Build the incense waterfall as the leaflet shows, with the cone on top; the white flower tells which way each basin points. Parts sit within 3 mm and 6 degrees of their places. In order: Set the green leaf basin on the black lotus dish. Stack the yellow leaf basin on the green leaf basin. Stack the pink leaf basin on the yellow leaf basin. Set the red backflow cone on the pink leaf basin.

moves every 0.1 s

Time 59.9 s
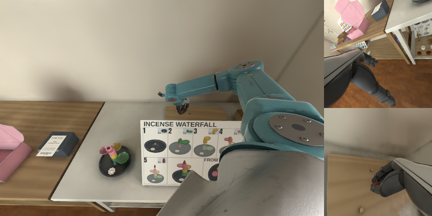C541 R526626386501600501576499565006t516537624i523557625m507558625e569546343 L408635211504600496571494430096t515512623i521394624m504394625e455588130 E455542

R443495490499497501500
R443493491500494501500e459500510
R444491491500490500500
R444488490500488500500
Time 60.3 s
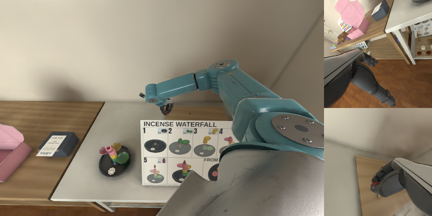C541 R503622382501600500569499572006t516537624i523557625m507558625e552547347 L408635211504600496571494430096t515512623i521394624m504394625e455588130 E455542

R445486489500486500500
R446484488501484501500
R448482484501481501500
R449480480500479501500e473491500
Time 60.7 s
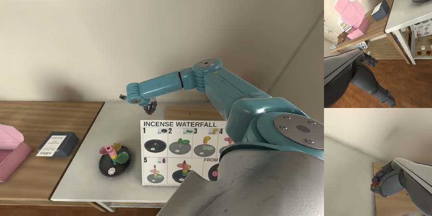C541 R480615376500600501550499587006t516537624i523557625m507558625e538546348 L408635211504600496571494430096t515512623i521394624m504394625e455588130 E455542

R452479476500478500500e475488499
R455479472500477500500e478489498
R459480466500477501500e480491497
R462482461500477501500e481491497
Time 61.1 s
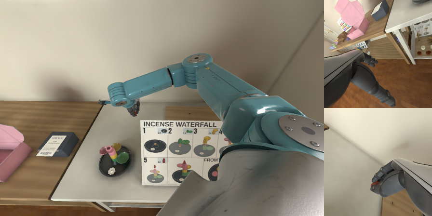C541 R462607364499600501519499598006t516537624i523557625m507558625e529542347 L408636211504600496571494430096t515512623i521394624m504394625e455588130 E455542

R466485457500478501500
R469489453500479500500
R472494450500481500500
R474499449500482501500e474499492
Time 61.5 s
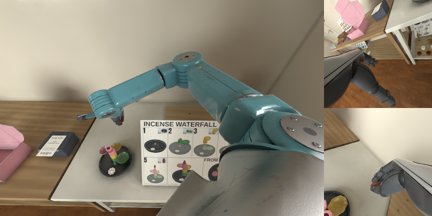C541 R449603344499600502490498599006t516537624i523557625m507558625e520540345 L408635211504600496571494430096t515512623i521394624m504394625e455588130 E455542

R476505450500484501500e474501491
R479509453499486500500e473506489
R484515460499491500500e476510489
R489517470500495500500
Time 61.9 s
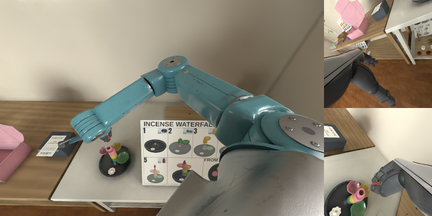C541 R441607326498600501473498596006t516537624i523557625m507558625e509542341 L408635211504600496571494430096t515512623i521394624m504394625e455588130 E455542

R493518482
R496517490
R499511496499500501500
hold
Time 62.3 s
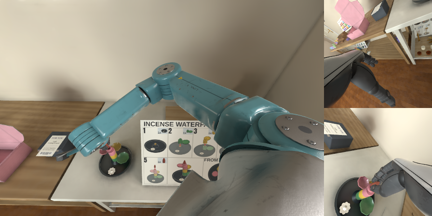C541 R440613322498600501472499596006t516537624i523557625m507558625e505546338 L408635211504600496571494430096t515512623i521394624m504394625e455588130 E455542

hold
hold
R501500500501500500500
R502501500
R502503499
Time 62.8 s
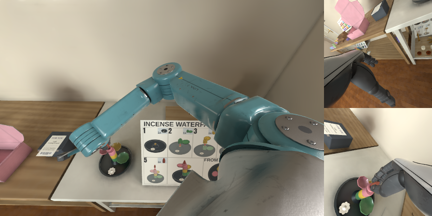C541 R440613322497600501472498596006t516537624i523557625m507558625e506546339 L408635211504600496571494430096t515512623i521394624m504394625e455588130 E455542

R501505500
R500505500
R500505500
R500504500
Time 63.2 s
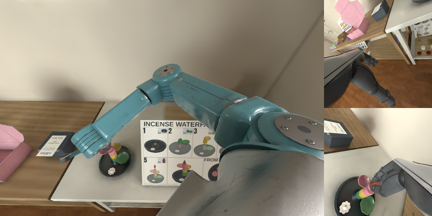C541 R440615322497600501472498596006t516537624i523557625m507558625e506547338 L408635211504600496571494430096t515512623i521394624m504394625e455588130 E455542

R500503500
R500502500
Rt499508498m499495499
hold
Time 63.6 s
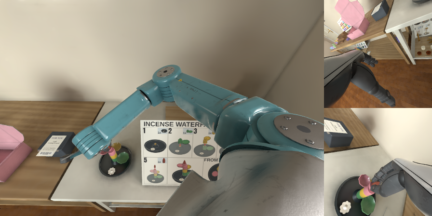C541 R440616322497600501472498596006t516537624i523557625m507558625e506548338 L408635211504600496571494430096t515512623i521394624m504394625e455588130 E455542

hold
hold
Rt500505499i500498499m500498499
Rt501500500i500501500m501500500
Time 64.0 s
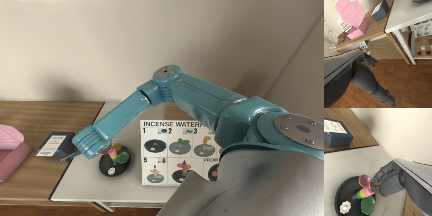C541 R440616322497600502472498596006t515536624i523556625m506558625e506548338 L408635211504600496571494430096t515512623i521394624m504394625e455588130 E455542

Rt500499500m500501500
Rt500498500i500502500m500502500
Rt500498500i500502500m500503500
Rt500498499i500503500m500504500
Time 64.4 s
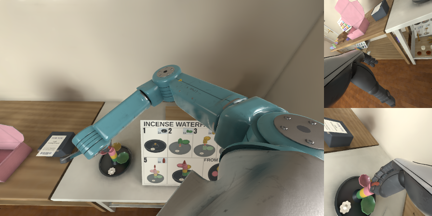C541 R440616322497600501472498596010t515534625i524559625m506559625e506548338 L408635211504600496571494430096t515512623i521394624m504394625e455588130 E455542

Rt500493499i500508500m500509500
Rt500494500i500507500m500509500
Rm500509500
Rm500502500
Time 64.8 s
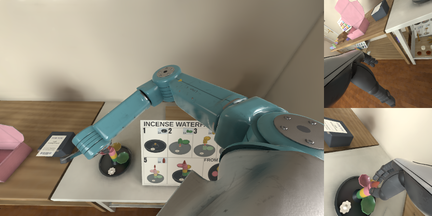C541 R440616322497600501472498596024t515528624i524566625m506568625e506548338 L408635211504600496571494430096t515512623i521394624m504394625e455588130 E455542

R500495500t500495500i500505500m500503500
R500488500t500490500i500510500m500507500
R499478501t500485500i500515500m500513500e500485502
R498469502t500486500i500514500m500513500
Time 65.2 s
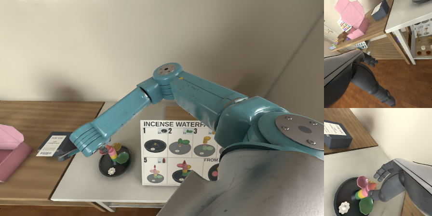C541 R440611322497600501472498596042t515519625i524575625m506576625e506545339 L408635211504600496571494430096t515512623i521394624m504394625e455588130 E455542

R491463509
R481463520
R474468528t500498500
R470474530e491486495
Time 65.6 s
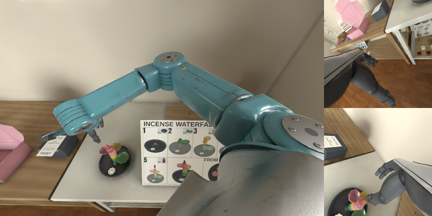C541 R434597329498600501472498596059t515510624i524584625m506584625e505537339 L408635211504600496571494430096t515512623i521394624m504394625e455588130 E455542

R471479529e490488494
R475484525e491491494
R481489521
R486492515
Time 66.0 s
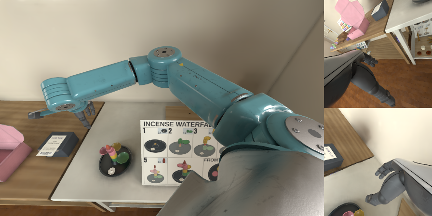C541 R423590340498600501472498596060t515509625i524584625m506584625e501534337 L408635211504600496571494430096t515512623i521394624m504394625e455588130 E455542

R491495510
hold
R499500501
hold
